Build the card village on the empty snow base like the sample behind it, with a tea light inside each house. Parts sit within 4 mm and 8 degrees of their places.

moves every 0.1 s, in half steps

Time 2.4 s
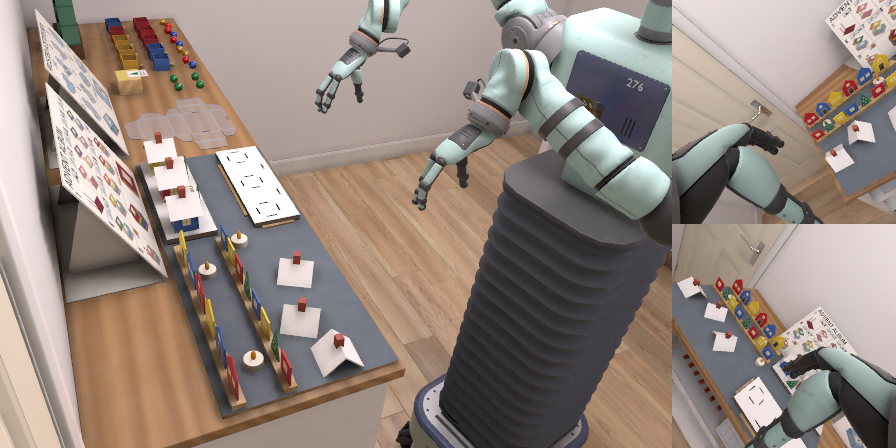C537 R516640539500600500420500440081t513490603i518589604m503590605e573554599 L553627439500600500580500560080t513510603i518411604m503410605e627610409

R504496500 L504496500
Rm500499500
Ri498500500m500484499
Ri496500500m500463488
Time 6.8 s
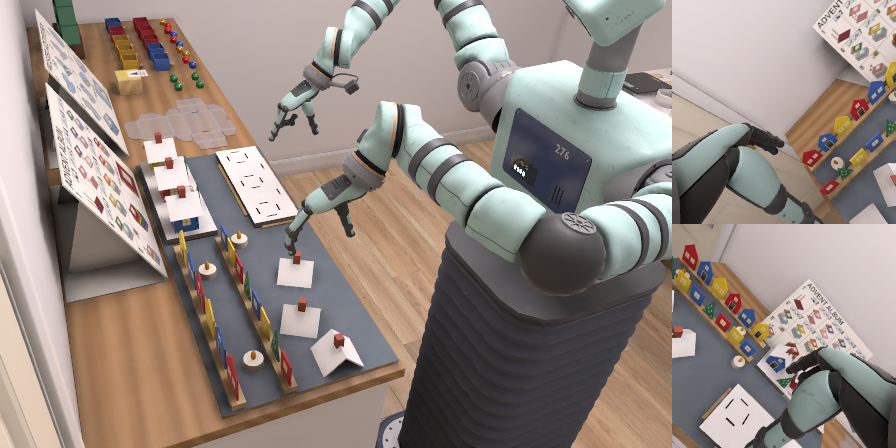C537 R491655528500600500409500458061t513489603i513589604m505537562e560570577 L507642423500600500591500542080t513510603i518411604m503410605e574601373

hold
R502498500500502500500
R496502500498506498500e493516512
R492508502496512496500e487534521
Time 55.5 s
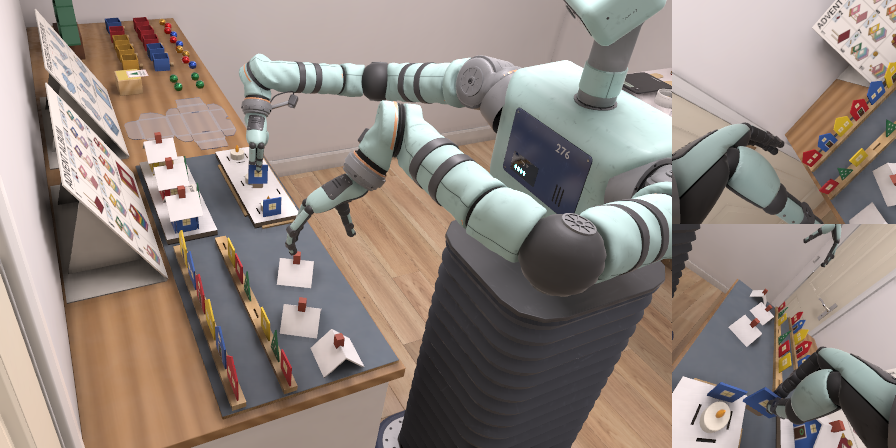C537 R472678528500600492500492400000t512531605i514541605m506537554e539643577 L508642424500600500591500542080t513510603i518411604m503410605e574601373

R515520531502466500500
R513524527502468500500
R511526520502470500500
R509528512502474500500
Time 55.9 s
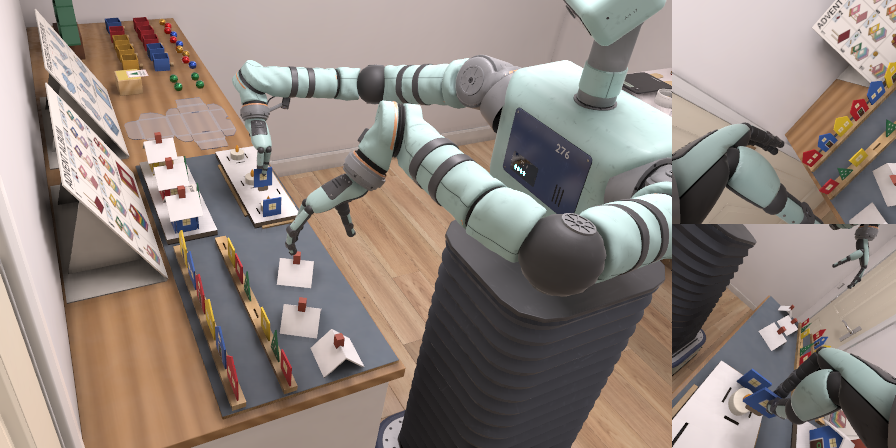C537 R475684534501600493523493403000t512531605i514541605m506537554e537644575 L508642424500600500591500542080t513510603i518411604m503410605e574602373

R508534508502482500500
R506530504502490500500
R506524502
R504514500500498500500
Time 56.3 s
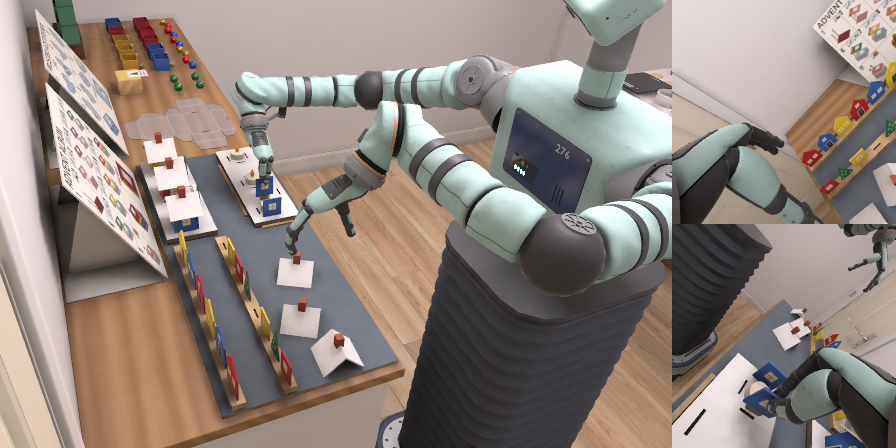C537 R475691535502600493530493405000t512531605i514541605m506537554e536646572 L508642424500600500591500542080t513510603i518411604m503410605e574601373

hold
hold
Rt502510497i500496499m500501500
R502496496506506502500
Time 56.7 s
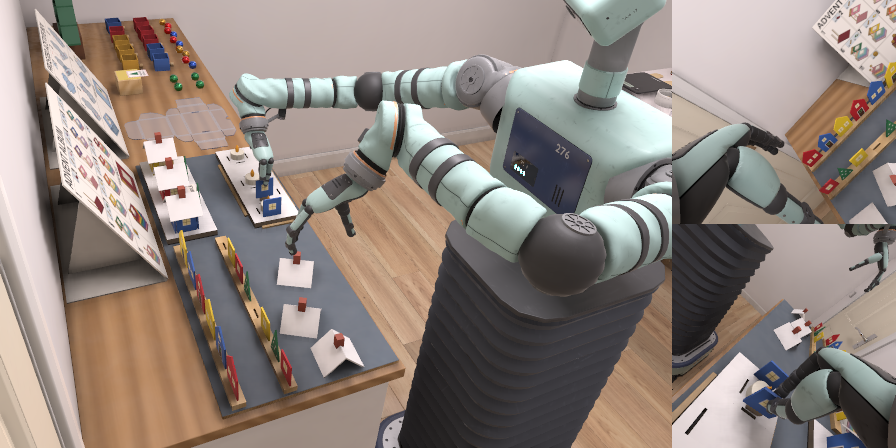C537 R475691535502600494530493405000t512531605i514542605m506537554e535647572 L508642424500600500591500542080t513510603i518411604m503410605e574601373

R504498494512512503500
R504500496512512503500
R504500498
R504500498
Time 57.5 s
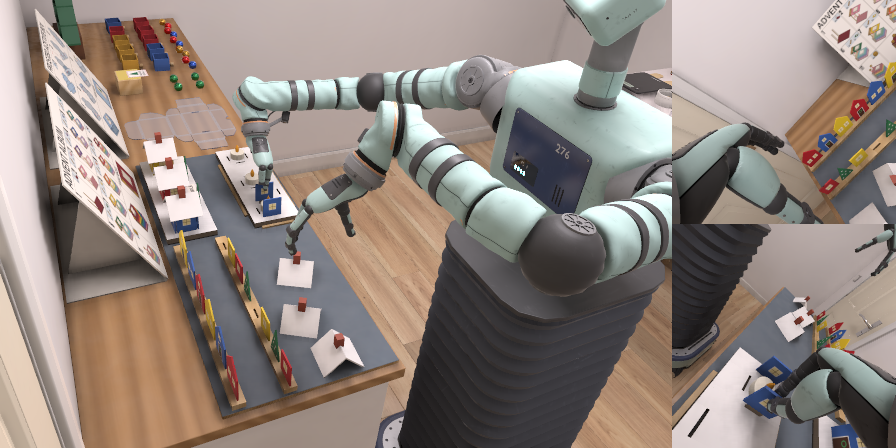C537 R475694534500600500524500403000t513532605i514543605m506538554e537648573 L508642424500600500591500542080t513510603i518411604m503410605e574601373

R504506500
R504508500t502510497i501494498
R502504498
R502500498
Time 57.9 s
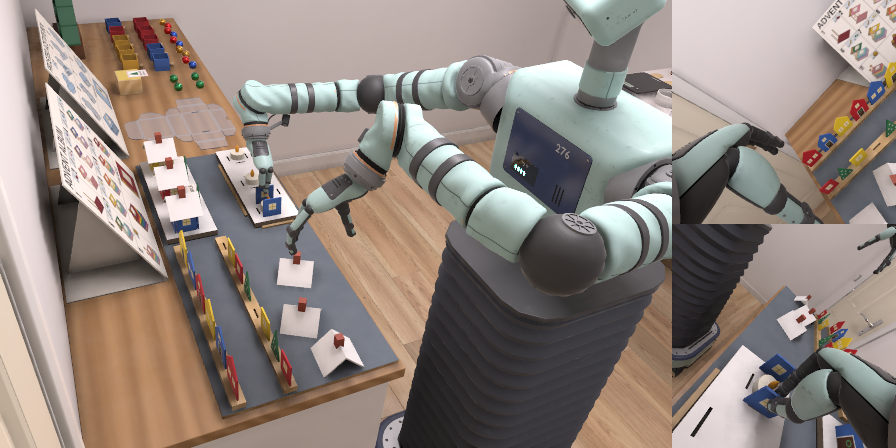C537 R475695534500600500524500403000t513532605i514543605m506538554e537649572 L508642424500600500591500542080t513510603i518411604m503410605e574601373

hold
hold
Rt502509497
Rt501504499i501497499
Rt500499500i500501500
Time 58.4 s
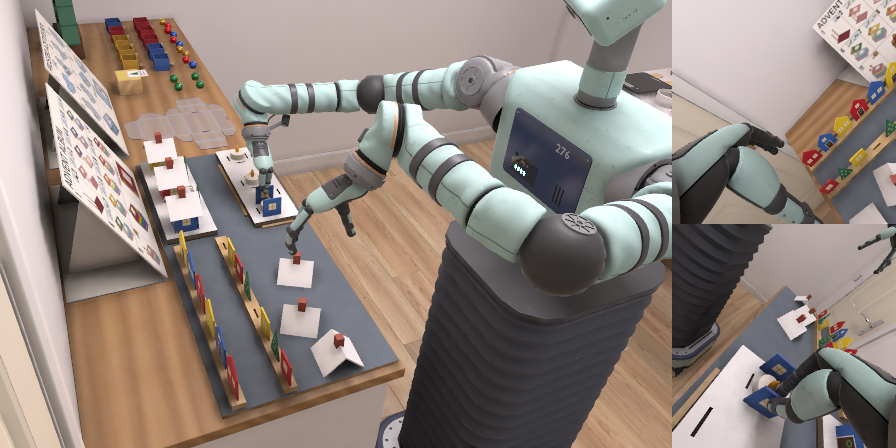C537 R475696534500600500524500403000t513531605i514543605m506538554e537649572 L508642424500600500591500542080t513510603i518411604m503410605e574601373

Rt500499500
Rt500499500i499502501
Rt500499500i499504501
Rt500497499i499506500
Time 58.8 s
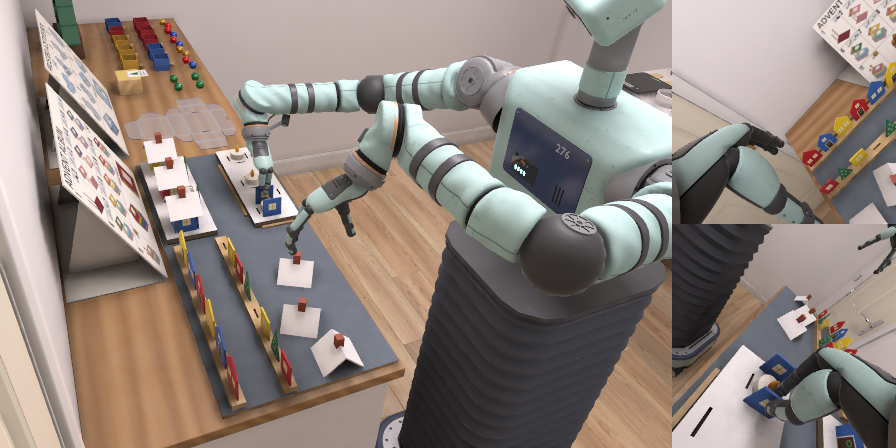C537 R475696534500600500524500403000t512529605i514545606m506538554e537649572 L508642424500600500591500542080t513510603i518411604m503410605e574601373

Rt501494500i499510500m500499503
Rt500496500i499508500m500499506
Rt500499500m500499504
Ri500501500m500499503
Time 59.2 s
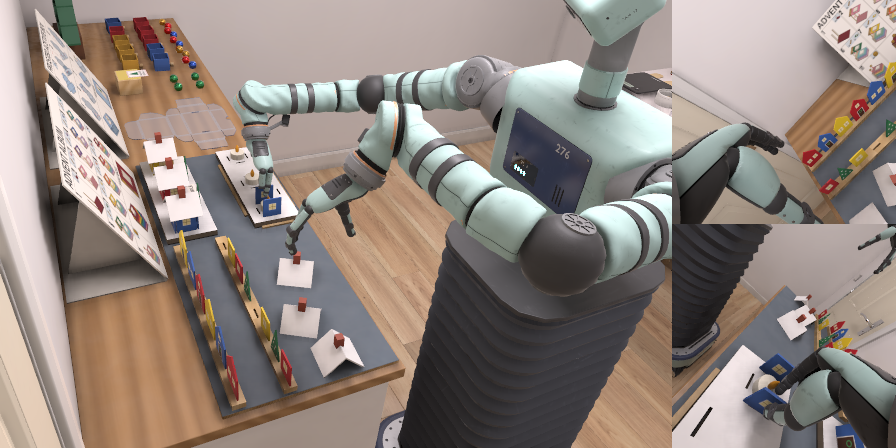C537 R475696534500600500524500403007t512525605i513553606m506536559e537649572 L508642424500600500591500542080t513510603i518411604m503410605e574601373

R504486500m500500502
R504472500
R502454498500502500500m499500502
R502438494500506500500
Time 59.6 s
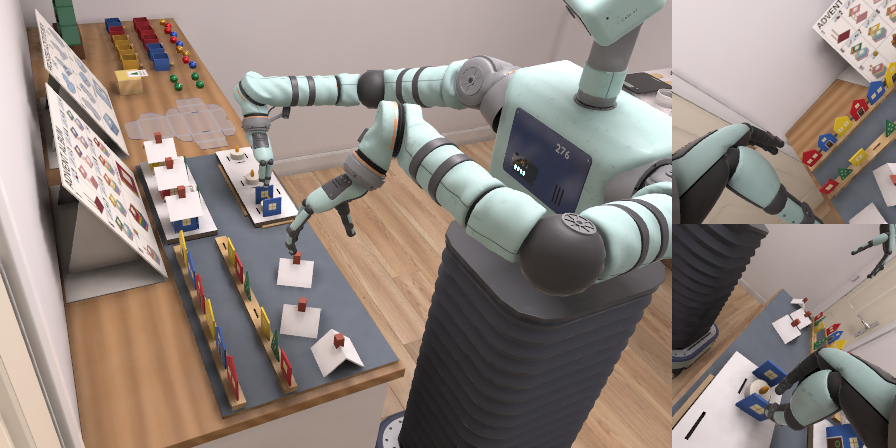C537 R475689534500600500523500403006t512526605i513553606m505536562e537646574 L508642424500600500591500542080t513510603i518411604m503410605e574601373

R503430486500516500500m500500501
R501430474498528500500
R500438464498534500500
R498448456498536500500e502492504
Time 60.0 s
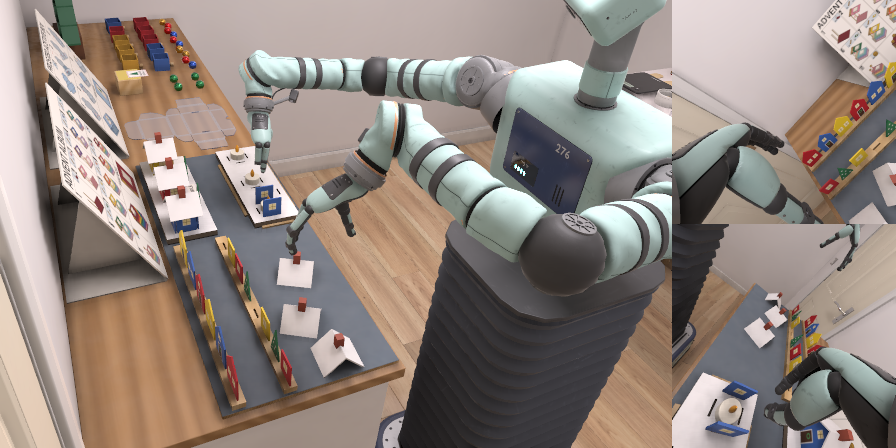C537 R475675528500600500502500400006t512526605i513553606m506536562e538640578 L508641424500600500591500542080t513510603i518411604m503410605e574601373

R498458448496536500500
R498466442496536500500
R497472438498536500500
R497476436498534502500
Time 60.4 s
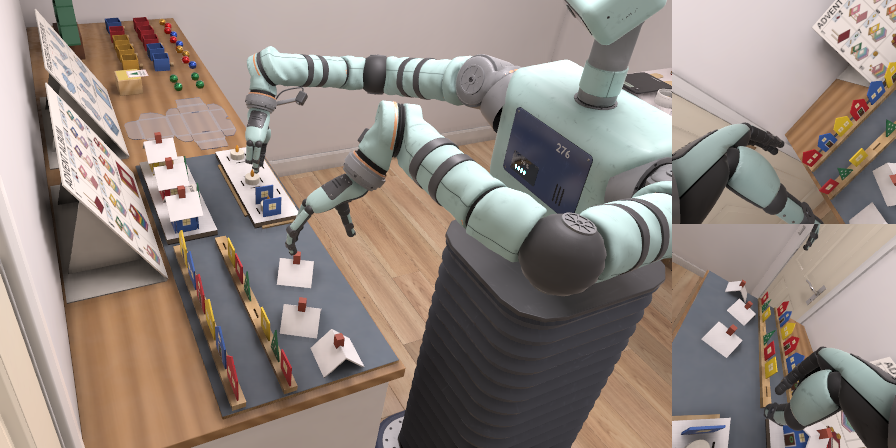C537 R473669515500600498474498403006t512526605i513553606m506536562e537639578 L508642424500600500591500542080t513510603i518411604m503410605e574601373

R499484436496534502500
R499488436496536502500
R497492434498536502500
R497496434498536502500
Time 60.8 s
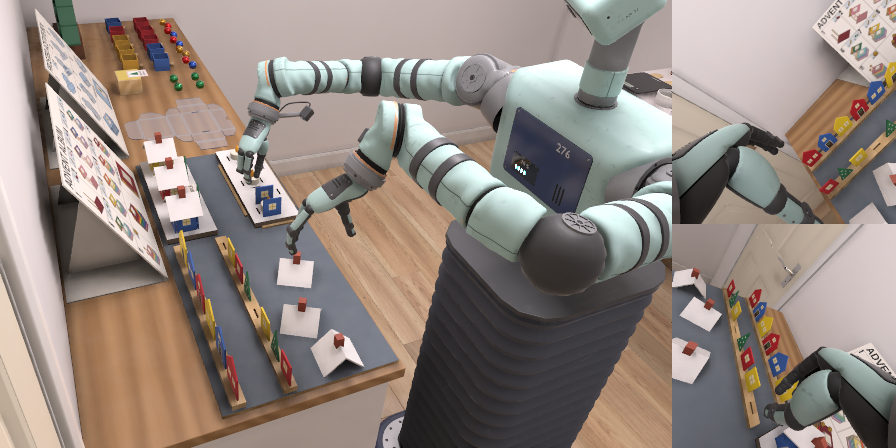C537 R472667502499600497452497412006t512526605i513553606m506536562e534639574 L508641424500600500591500542080t513510603i518411604m503410605e574601373

R497500434498536502500
R499504434498536502500
R499510436498536502500e476526455
R499514438498536502500
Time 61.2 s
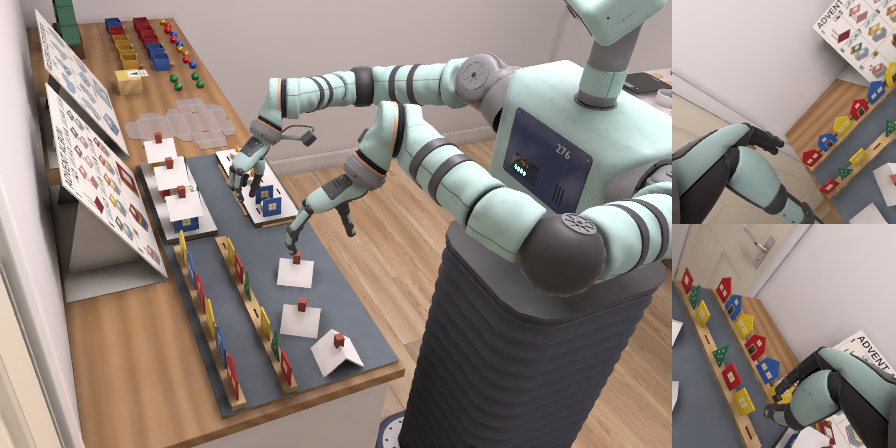C537 R471669488497600497430495428006t512526605i513553606m506536562e528642566 L508642423500600500591500542080t513510603i518411604m503410605e574601373

R499520440498536502500
R498526442498536502500
R498534448498536502500
R500542454500536502500
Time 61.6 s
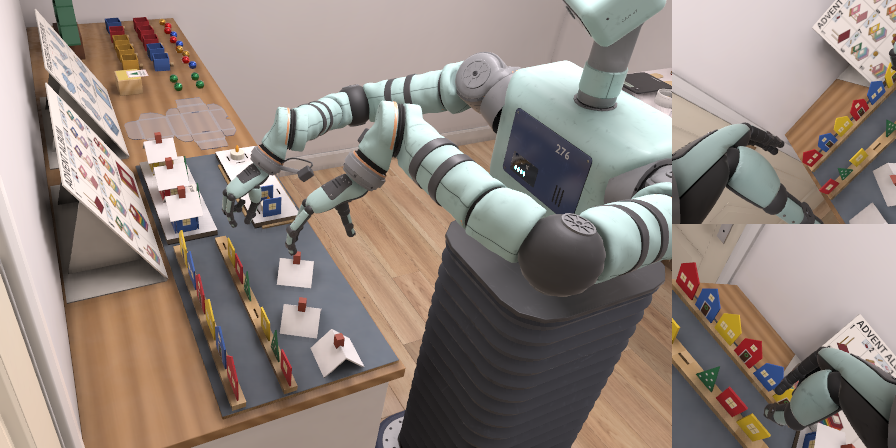C537 R469677474495600497412494453006t512526605i513553606m506536562e524648554 L508642423500600500591500542080t513510603i518411604m503410605e574601373

R502552464500532502500
R501562474500528504500
R503562486500518502500
R504554494500508500500
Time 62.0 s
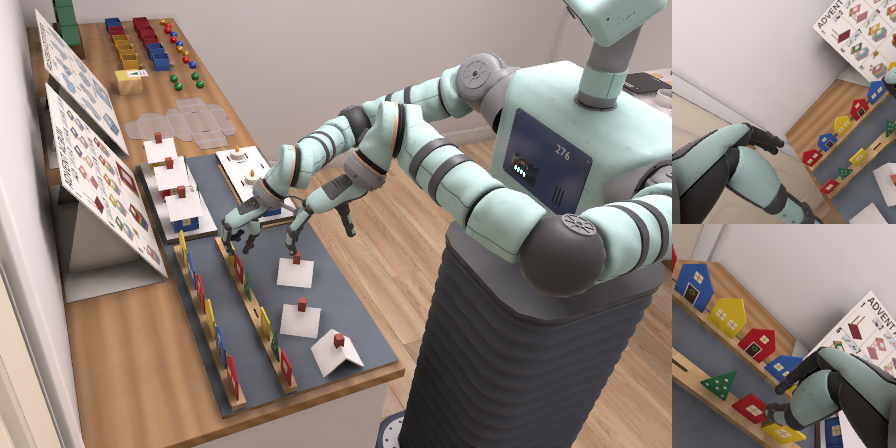C537 R469689469494600498405493469006t512526605i513553606m506536562e525656545 L508642423500600500591500542080t513510603i518411604m503410605e574601373

R502540500
R502528500
R504514500
hold
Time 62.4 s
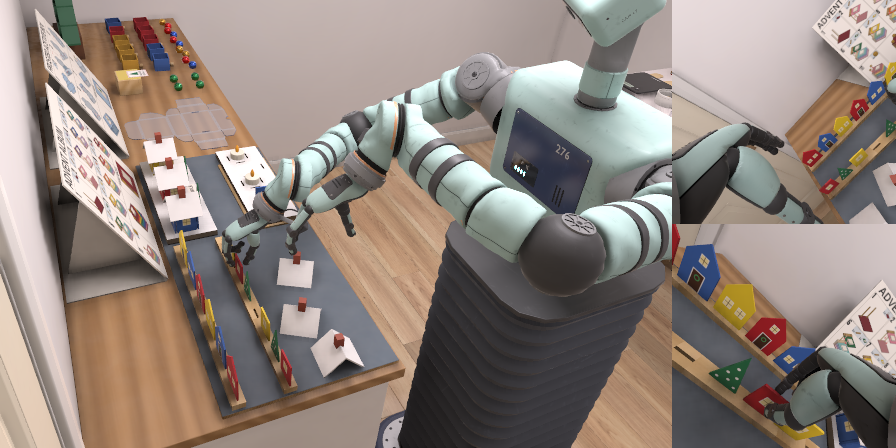C537 R469696469494600498405493470006t512526605i513553606m506536562e527659545 L508641424500600500591500542080t513510603i518411604m503410605e574601373

R502498500
hold
Rt500502500i500498500
Rt500506500i500494500
hold
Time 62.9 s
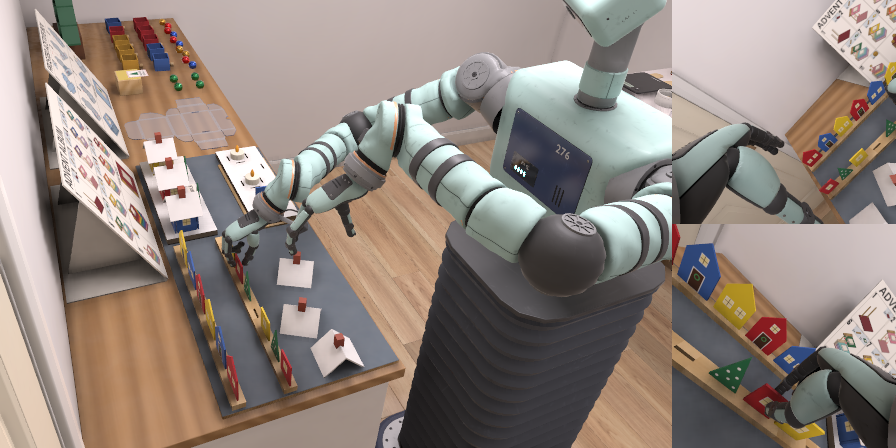C537 R469696469494600498405493470003t512527605i513551606m506536562e527659545 L508642423500600500591500542080t513510603i518411604m503410605e574601373

Rt500506500i501493500
Rt500505500i501494499
R502486500t500505500i501495499
R502472500t501503499i501496499
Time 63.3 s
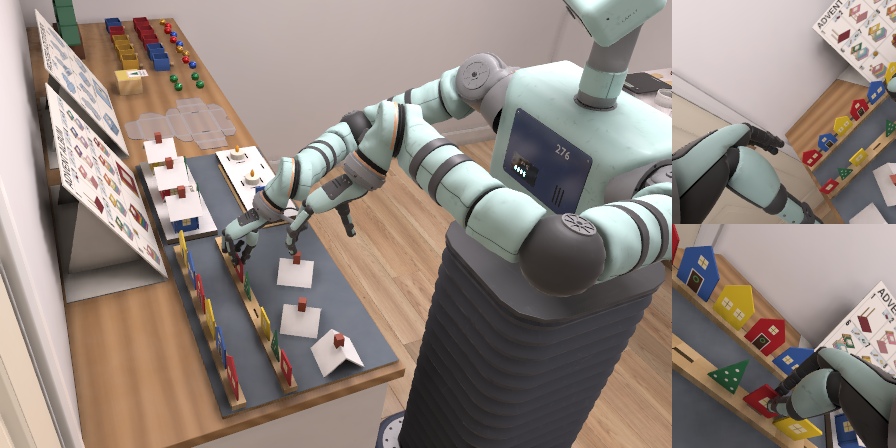C537 R469695469494600498405493470000t512533605i514545606m506536562e527659545 L508642423500600500591500542080t513510603i518411604m503410605e574601373

R504452502500502502500t501507497i501492497m500500498
R508436508500506500500m500500497
R513428525500516500500t500509497i501491497
R516426543500526500500t501509497m500500497
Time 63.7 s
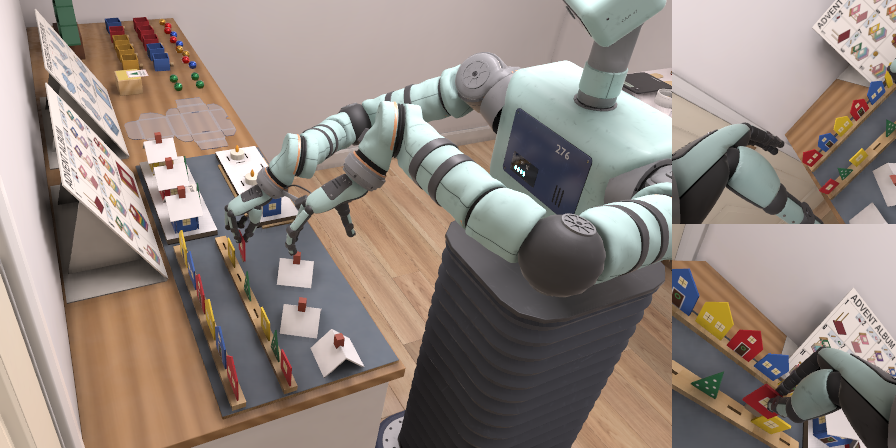C537 R470681473493600498403493478000t512533604i514544606m506536559e525656546 L508642423500600500591500542080t513510603i518411604m503410605e574601373

R516434559500532500500m500500497
R513446569500536500500
R509458574502538498500m500500497
R505466578502538498500
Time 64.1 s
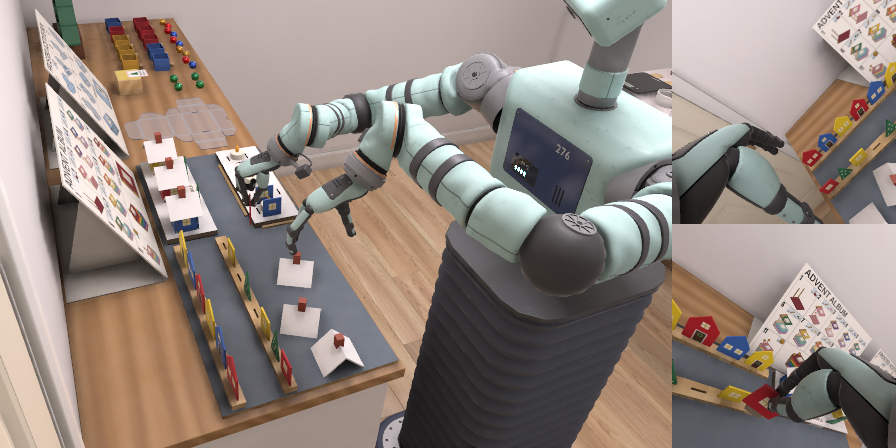C537 R472672487493600499400493501000t512533604i514544606m506536556e526652553 L508641424500600500591500542080t513510603i518411604m503410605e574601373

R503472578500538500500
R501478580502538500500
R498484582502538498500m500501499
R496486584500540498500
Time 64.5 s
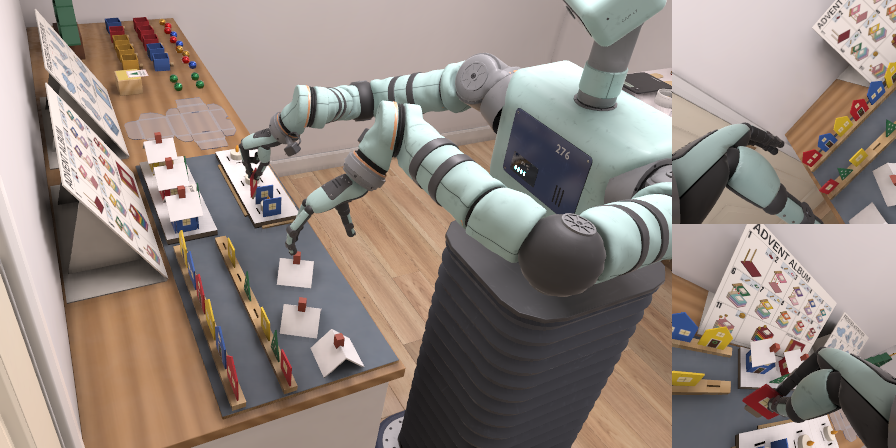C537 R472667507494600501406494532000t512533604i514544606m506537554e528649561 L508642424500600500591500542080t513510603i518411604m503410605e574601373

R492490584500540500500
R490494584502538500500
R490496584502536500500
R491500582502536500500
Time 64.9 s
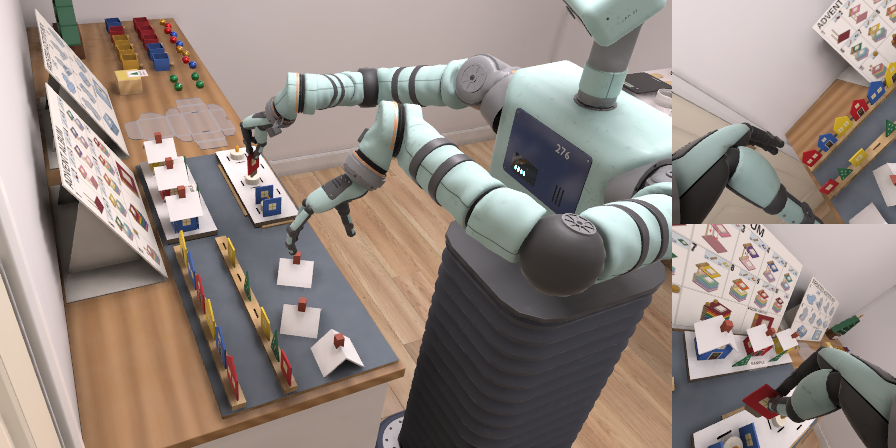C537 R470666525494600503418494558000t512533604i514544606m506537554e532644570 L508642424500600500591500542080t513510603i518411604m503410605e574602373

R489504580502538500500
R487506579500538500500
R487512579500536500500
R487516578502536500500
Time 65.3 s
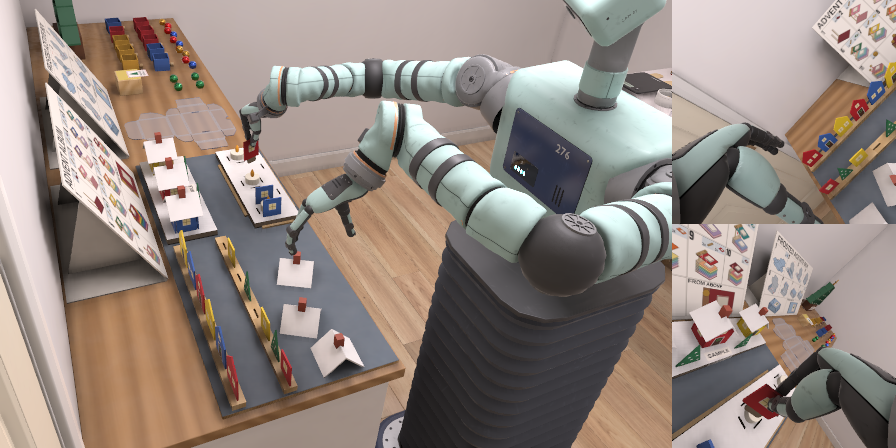C537 R466669543496600504438494578000t512533604i514544606m506537554e535640575 L508642424500600500591500542080t513510603i518411604m503410605e574602373

R487524576502538500500
R487532572500538500500
R489544562500534500500
R492552550502530500500
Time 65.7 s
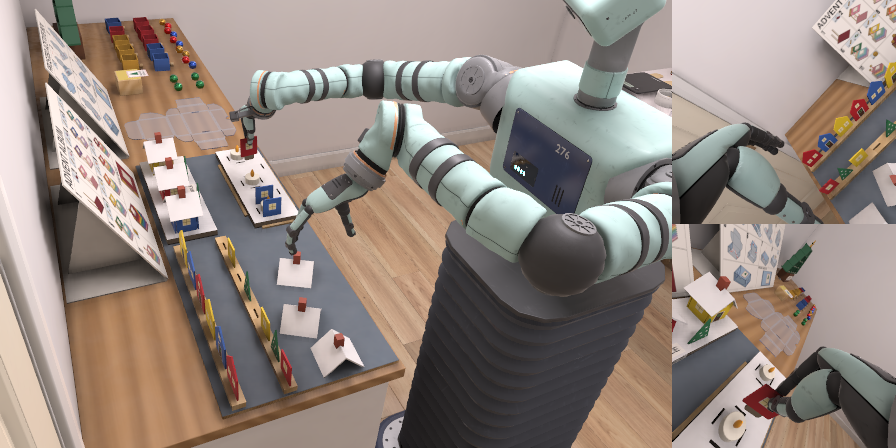C537 R463677557498600504459495591000t512533604i514544606m506537554e536641576 L508642424500600500591500542080t513510603i518411604m503410605e574602373

R496554536502522500500
R501552518500512502500
R502542506500506502500
R502528500
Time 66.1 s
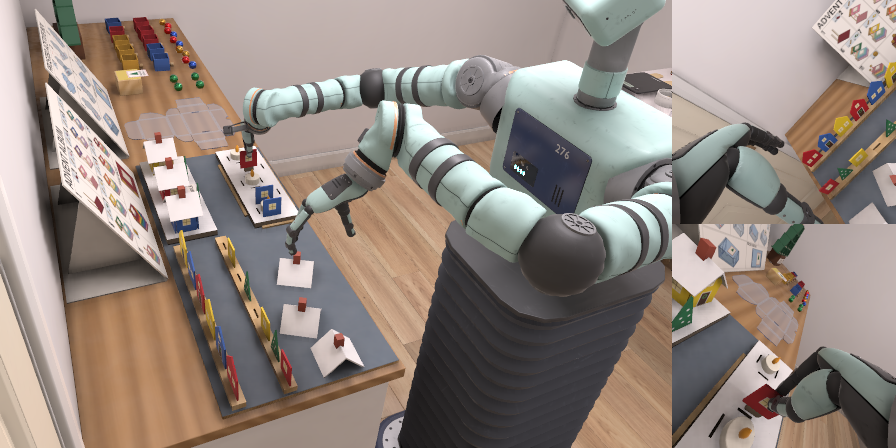C537 R462689563498600505470495595000t512533604i514544606m506537554e537646574 L508642424500600500591500542080t513510603i518411604m503410605e574602373

R504512498
R504502498
hold
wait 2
R502498498502502502500
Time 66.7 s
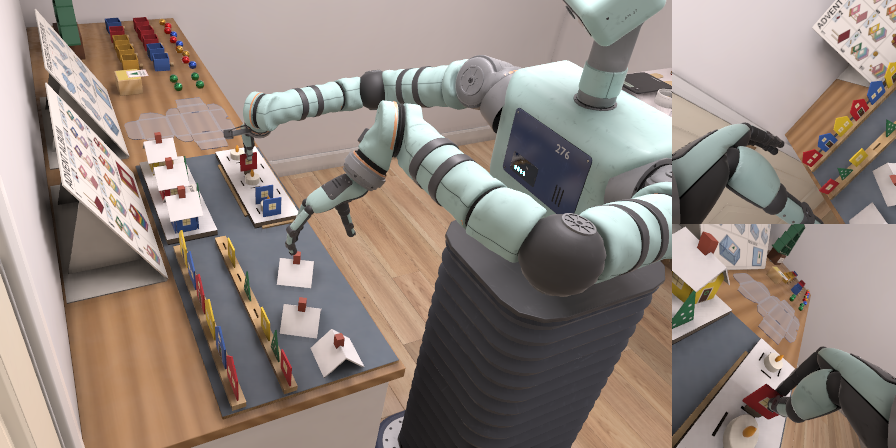C537 R462691562498600505470495595000t512533604i514544606m506537554e537647574 L508642424500600500591500542080t513510603i518411604m503410605e574602373

R502500496506502504500
R502502496506502502500
R502504498
R502504500
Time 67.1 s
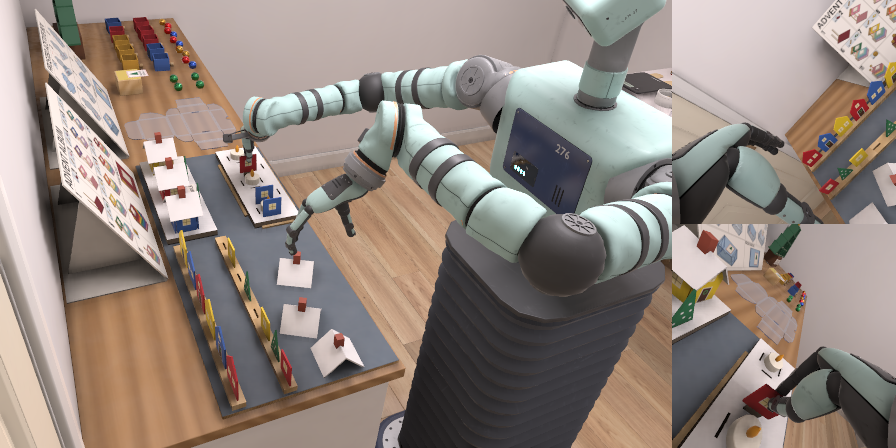C537 R462692562497600508471491595000t512533604i514544606m506537554e536648572 L508642423500600500591500542080t513510603i518411604m503410605e574602373

R504504500
R504506500
R504508498
R504508498
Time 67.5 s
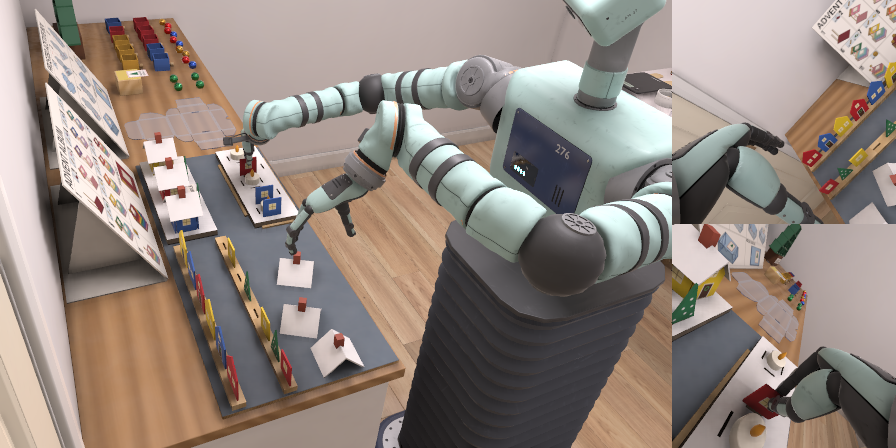C537 R462694562497600508472491595000t512533604i514544606m506537554e537649572 L508642424500600500591500542080t513510603i518411604m503410605e574602373

hold
hold
hold
Rt502505499i501495499
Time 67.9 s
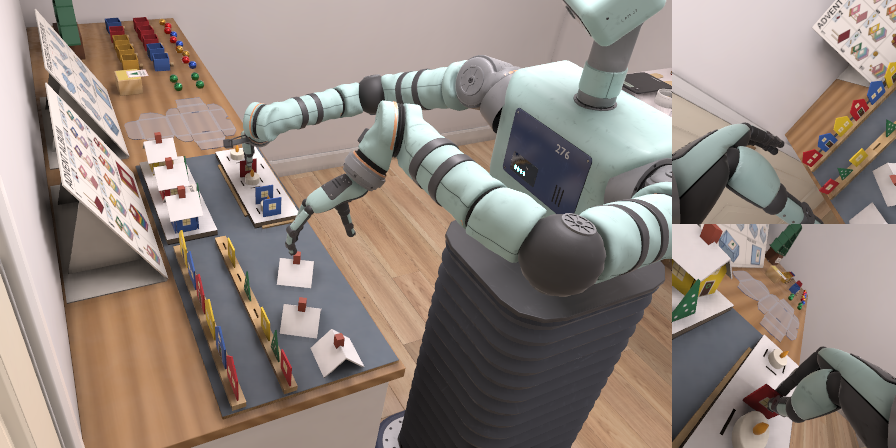C537 R462695562497600508471491595000t512533604i514544606m506537554e537649572 L508642424500600500591500542080t513510603i518411604m503410605e574602373

Rt500501500i500499500
Rt500499500i500501500
Rt500499499i500502500
Rt500499499i500503500
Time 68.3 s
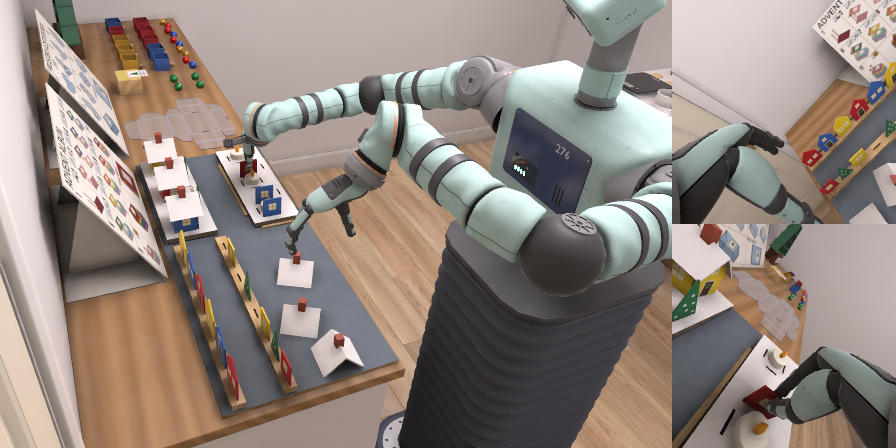C537 R462695562497600508471491595000t512531605i514544606m506537554e537649572 L508642424500600500591500542080t513510603i518411604m503410605e574602373

Rt500498499i499504500
Rt500494500i498514501m500500502
Rt501493500i498516500m500500505
Rt501496500i499511499
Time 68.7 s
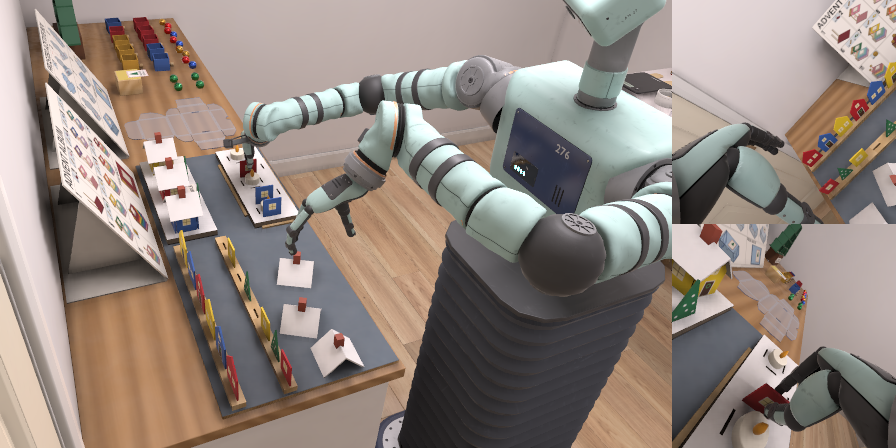C537 R462695562497600508471491595007t512525604i513552607m506537556e537649572 L508642424500600500591500542080t513510603i518411604m503410605e574602373

Rt500501500i500501498m500500502
Rt500502500m500500502
hold
R502492500i500498500 L504498496
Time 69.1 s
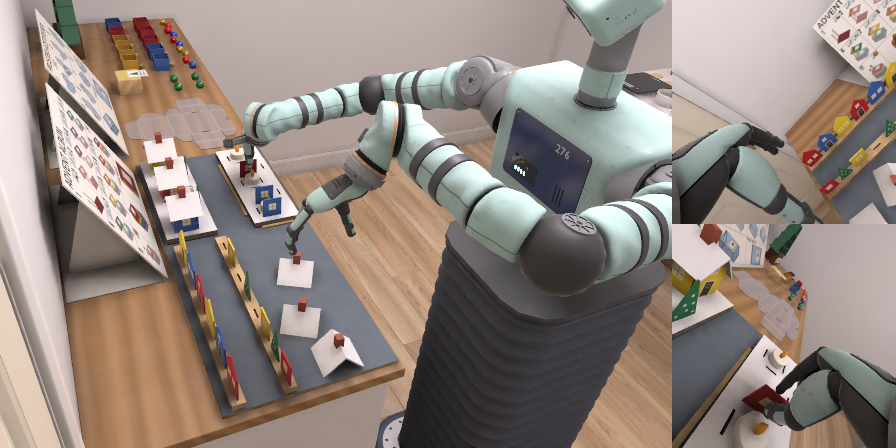C537 R462695562497600508471491595007t513526604i513554605m506537560e537649572 L508642423500600500591500542080t513510603i518411604m503410605e574602373

R502478500i500499500m500500502 L510498492
R504464496 L517496485
R507450488 L527496471
R509444472500496502500m500500501 L536498461
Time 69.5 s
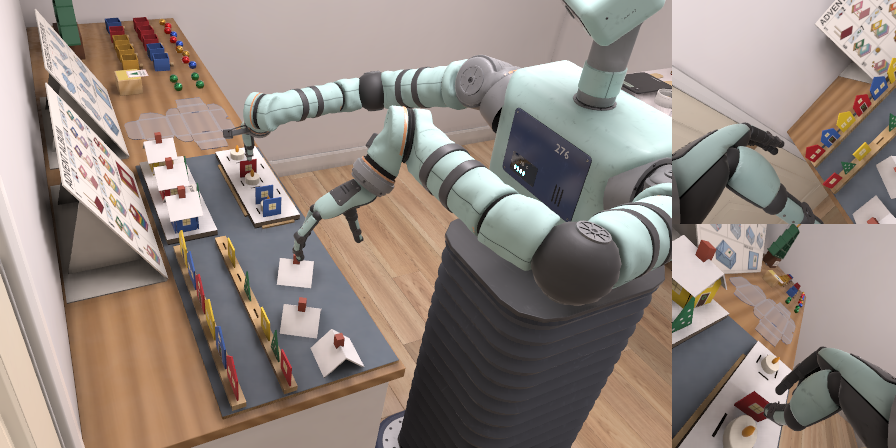C537 R463687561496600508471491595007t513526604i513553605m506537561e536647573 L511642419500600500591500542080t513510603i518411604m503410605e577601369

R514448447500488500500 L544498452
R519456427500480500500 L550496444
R524466415500472500500 L557496438
R524474413500466500500 L561498433
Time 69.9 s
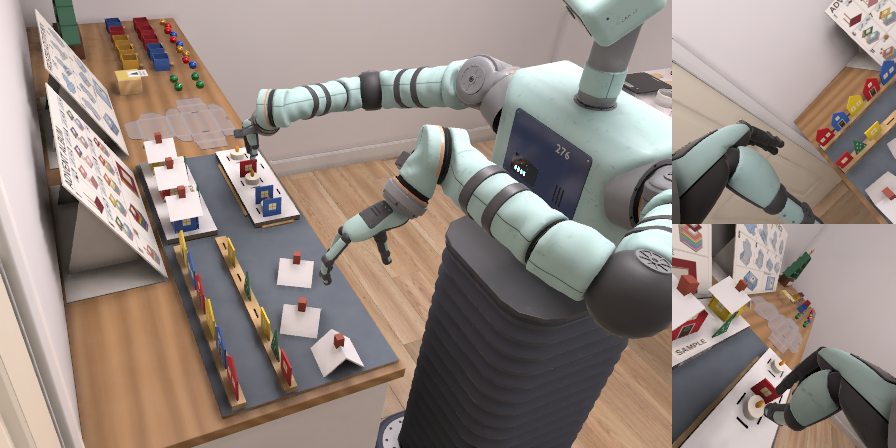C537 R466679544495600508455491589007t513526604i513553605m506537562e534646571 L522641406500600500591500542080t513510603i518411604m503410605e588601358

R524482415500464500500 L565498429
R521484419500464498500e491516478 L567496427
R521486419500464498500 L569496425
R521488419498464500500 L569498423
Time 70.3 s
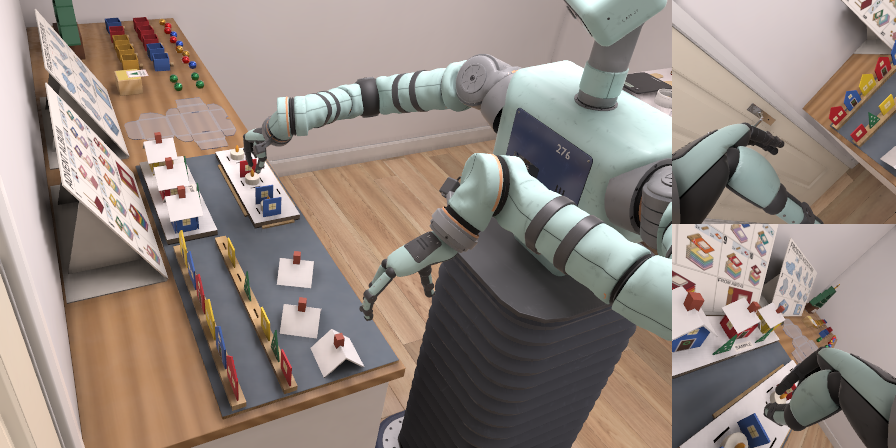C537 R470677528494600507435491575007t513526604i513553605m506537562e532649567 L535641392500600500591500542080t513510603i518411604m503410605e608601347

R521490419498464500500 L567498423
R521492419500464500500 L565498427
R521492419500464500500 L563498431
R522492417498462498500 L559496434
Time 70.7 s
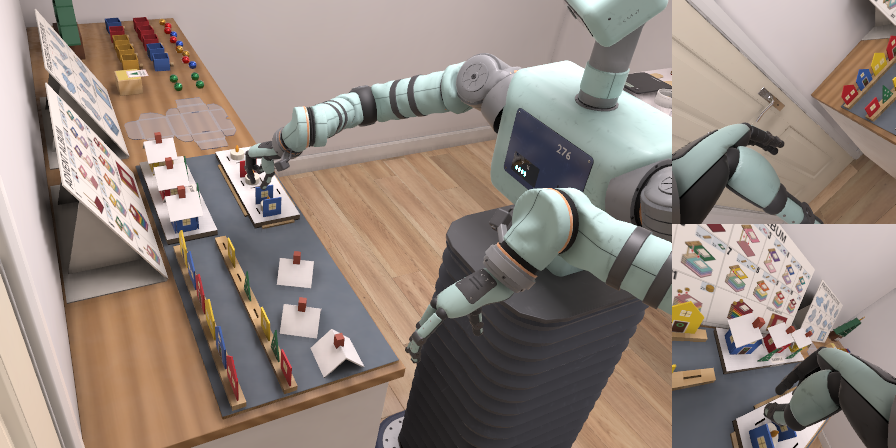C537 R475675508492600504415491551007t513526604i513553605m506537562e530651561 L550642374500600500591500542080t513510603i518411604m503410605e632600342

R522494413498462498500 L555496442
R524494409498464500500 L548498448
R524496403498464500500 L540498458
R526496399500466500500 L531496467
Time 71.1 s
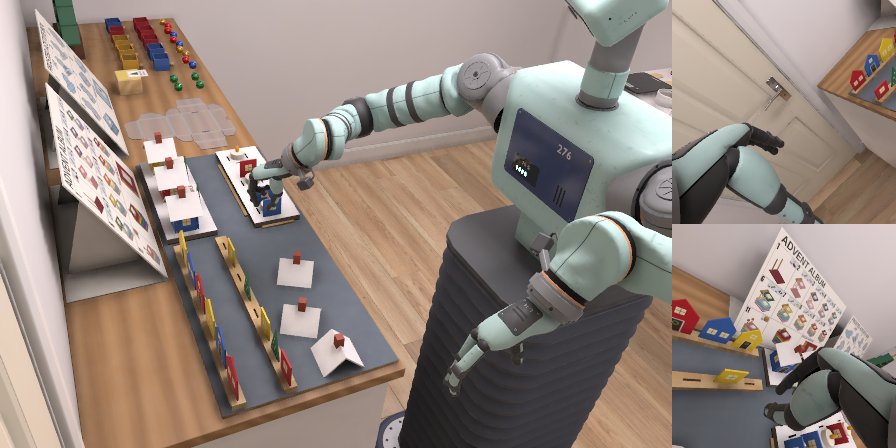C537 R479675489492600502405491529007t513526604i513553605m506537562e526654551 L559641364500600500591500542080t513510603i518411604m503410605e650595345

R526498399500468500500 L521498477
R524500399498470500500 L513498487
R524500399498474500500
R526500399498476500500
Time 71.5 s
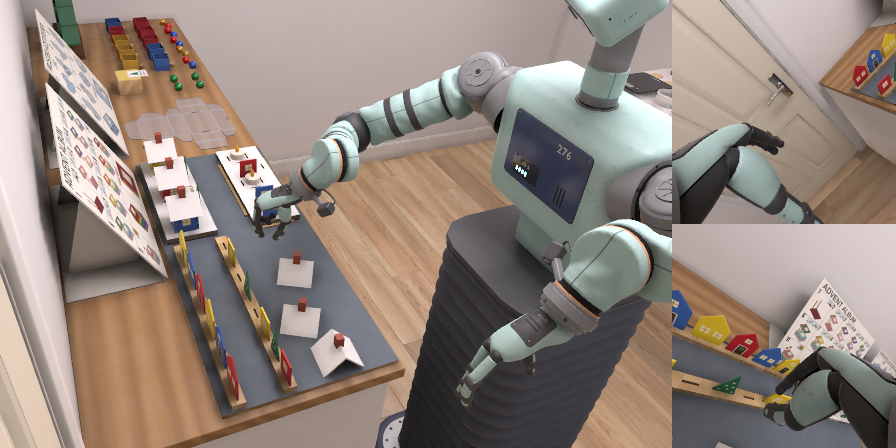C537 R484675466491600500401491507007t513526604i513553605m506537562e523656536 L562642360500600500591500542080t513510603i518411604m503410605e654594346

R526502399498478500500
R526504399498480500500
R526506399498480500500
R524510401498480500500e499484428
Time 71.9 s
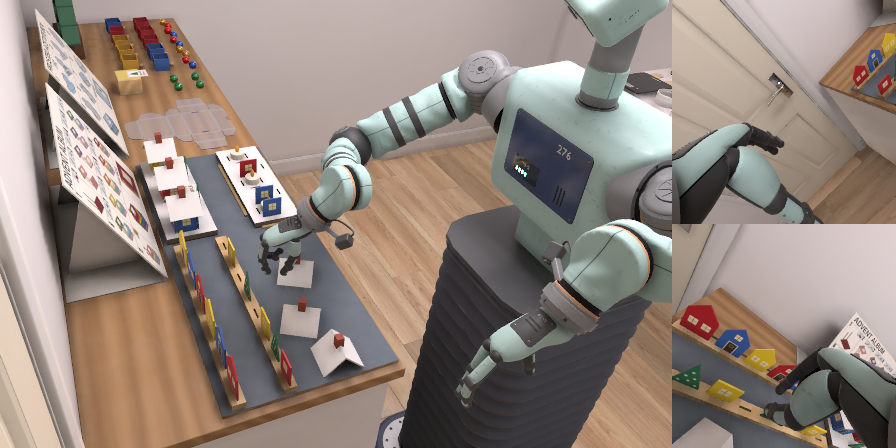C537 R490677440492600499401492489007t513526604i513553605m506537562e522655518 L562642360500600500591500542080t513510603i518411604m503410605e654594346

R524512401498480500500e501480428
R524516403498478500500
R524522405498480498500
R522526415498484500500
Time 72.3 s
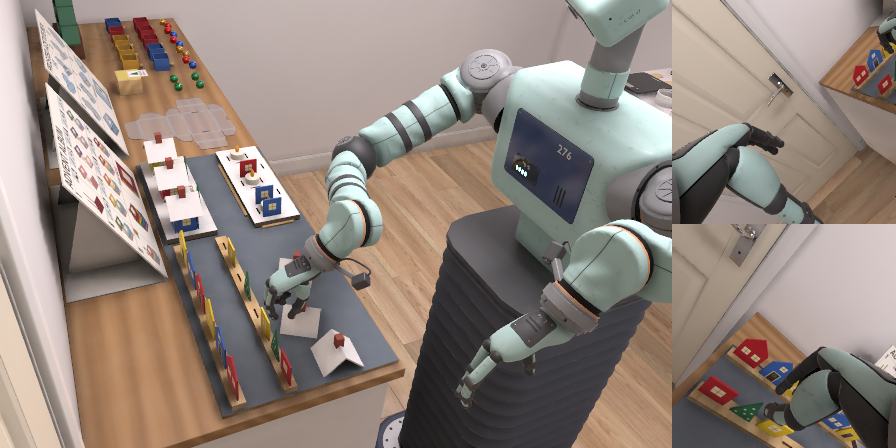C537 R495682418493600498404493474007t513526604i513553605m506537562e523652502 L562642360500600500591500542080t513510603i518411604m503410605e654594346

R517534431498488500500
R512542452498494500500
R507548478498498500500
R502544496
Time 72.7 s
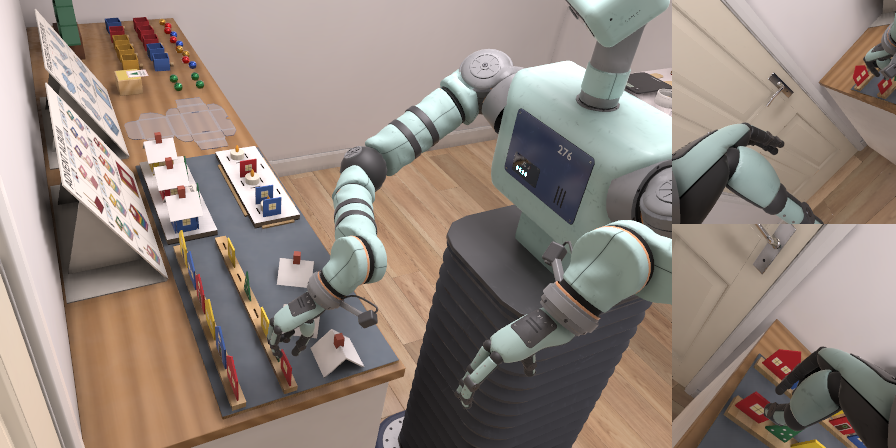C537 R497692409493600498405492470007t513526604i513553605m506537562e527652493 L562642360500600500591500542080t513510603i518411604m503410605e654594346

R500532502
R500520504
R500508504
Re496494500
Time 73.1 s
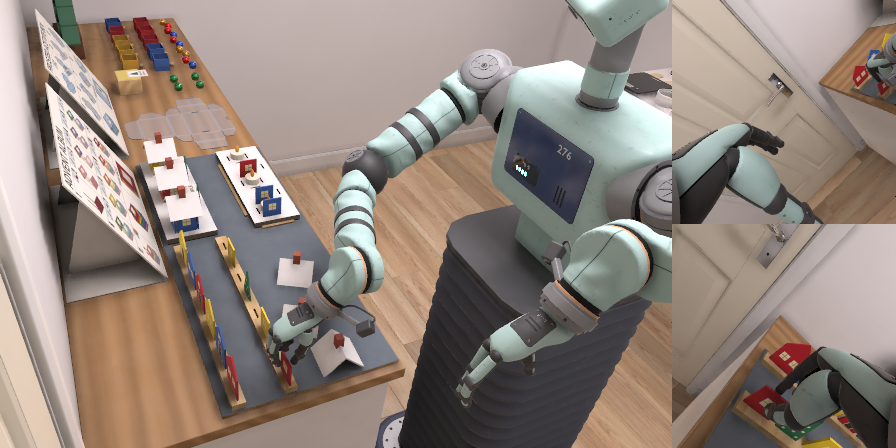C537 R497696409493600497405492470007t513526604i513553605m506537562e528654493 L562642360500600500591500542080t513510603i518411604m503410605e654594346

hold
hold
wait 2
R500498506 L502494506
hold
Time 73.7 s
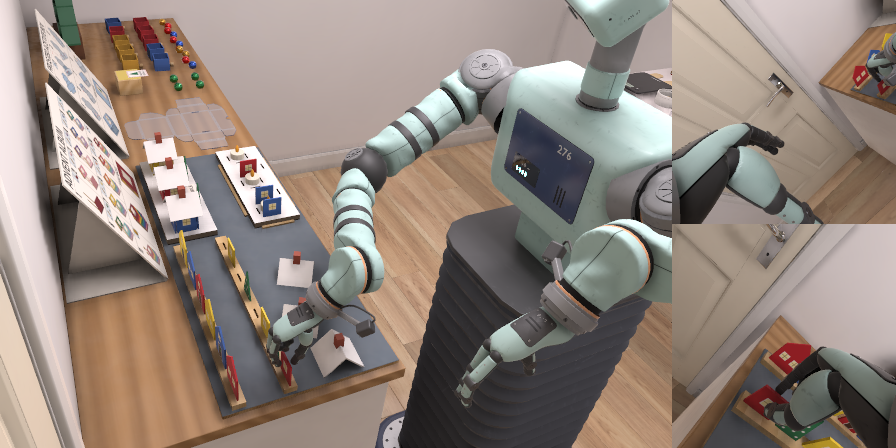C537 R497696409493600497405492470007t513526604i513553605m506537562e528653493 L562641360500600500591500542080t513510603i518411604m503410605e654594346

hold
Ri500499500
Rt500505500i501495500
Ri501495500
Rt500505500i501494500 L502496504
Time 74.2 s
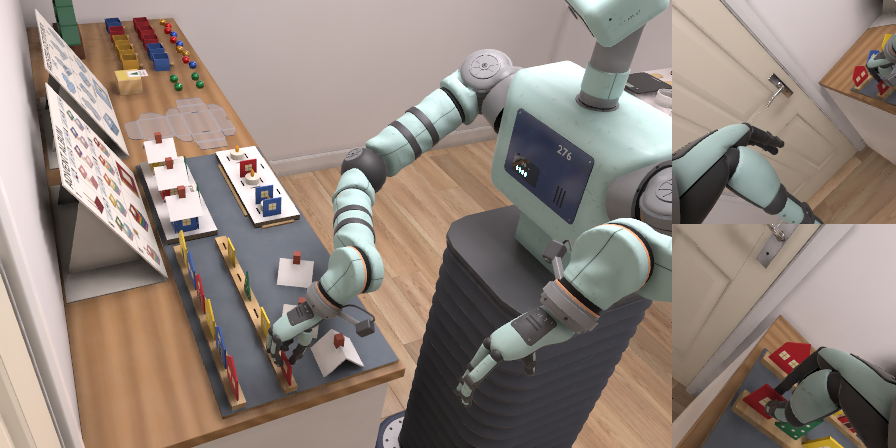C537 R497696409493600497405492470002t513529605i513549606m506537562e528653493 L562641360500600500591500542080t513510603i518411604m503410605e654594346

Rt500505500i501494500
Rt500504500i501494500
Rt500505500
R500488504t500502499i500496498
